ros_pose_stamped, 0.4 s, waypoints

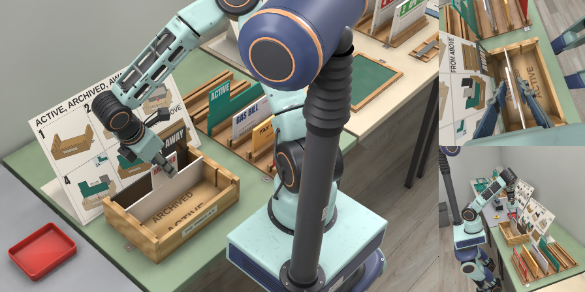R 393 79 139, 0 -44 -90, -100 -1 0, 30. Base. Camera -480 765 1237, 52 -52 -68, -71 -70 0
pose: {position: {x: 0.3931, y: 0.0793, z: 0.1391}, orientation: {x: 0.692, y: -0.686, z: 0.159, w: 0.161}}
gripper: {position: 0.0300}
base: {forward: 0.0000, left: 0.0000, turn_left: 0.000}

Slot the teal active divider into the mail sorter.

pose: {position: {x: 0.3918, y: 0.0656, z: 0.2030}, orientation: {x: 0.692, y: -0.685, z: 0.159, w: 0.161}}
base: {forward: -0.0001, left: -0.0001, turn_left: 0.000}
